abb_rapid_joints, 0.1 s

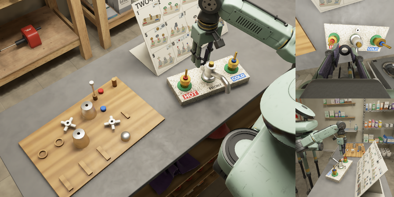R joints 97 111 -61 106 120 -110 42, 537 -249 165, 0 0 -100, -38 -92 0, 33. Torso joints 580. Base. Camera 172 435 943, 40 -44 -80, -75 -66 -1
MoveAbsJ [97.4,110.7,-60.8,106.1,120.0,-110.0,42.0], vmax, fine, tool0;
g_MoveTo 32.6;
Set_torso [580.1];
Set_base [0.0,0.0,0.0];

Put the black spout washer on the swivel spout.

MoveAbsJ [101.9,110.6,-63.5,105.0,118.1,-108.4,35.1], vmax, fine, tool0;
g_MoveTo 28.0;
Set_base [-0.1,-0.1,0.0];
